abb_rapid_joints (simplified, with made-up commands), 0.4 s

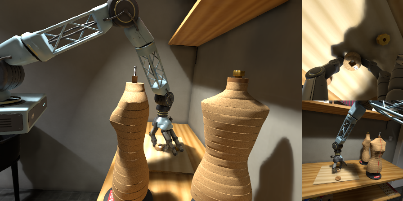R joints 8 53 16 97 -23 34 87, 752 41 33, -1 -1 -100, 42 -91 0, 50, tips 0 -38 176, 30 124 158, 0 35 178, -30 124 158. Torso joints 528. Camera 329 -735 449, 40 90 -17, 92 -40 7
MoveAbsJ [7.9,53.3,15.7,96.7,-23.5,33.9,87.1], v10, fine, tool0;
g_MoveTo 50.1;
Set_thumb [0.0,-38.3,176.0];
Set_index [30.3,123.7,158.0];
Set_middle [0.0,35.2,178.2];
Set_ring [-30.3,123.6,158.1];
Set_torso [528.0];

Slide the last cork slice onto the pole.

g_MoveTo 32.7;
Set_thumb [0.0,-22.1,171.9];
Set_index [30.3,113.6,165.8];
Set_middle [0.0,11.1,171.0];
Set_ring [-30.3,113.8,165.9];
